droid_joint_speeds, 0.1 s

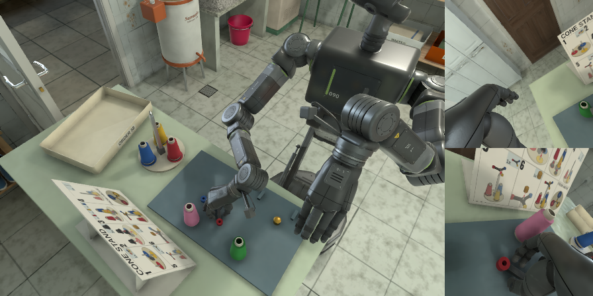R joints 55 18 -52 78 12 -104 87, 583 -190 25, 0 0 -100, 61 -80 0, 25, tips 15 27 125, 24 67 126, 6 67 125, -10 40 66, -21 39 59. L joints 95 8 -46 65 43 -105 37, 603 72 380, 0 0 -100, -100 0 0, 96, tips 15 12 123, 21 -106 124, 4 -106 125, -13 -107 122, -28 -104 102. Torso joints 338. Camera 938 78 941, -51 -36 -78, -56 83 -1

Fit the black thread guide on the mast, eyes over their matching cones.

[0.02, -0.04, 0.02, -0.05, -0.01, -0.05, 0.04, 0.86, 0.000, 0.000, 0.000, 0.000, 0.000, 0.000, 0.000, 0.000, 0.000, 0.000, 0.000, 0.000, 0.000, 0.000, 0.000, 0.00, 0.00, 0.00, 0.00, 0.00, 0.00, 0.00, 0.00, 0.000, 0.000, 0.000, 0.000, 0.000, 0.000, 0.000, 0.000, 0.000, 0.000, 0.000, 0.000, 0.000, 0.000, 0.000, 0.000]
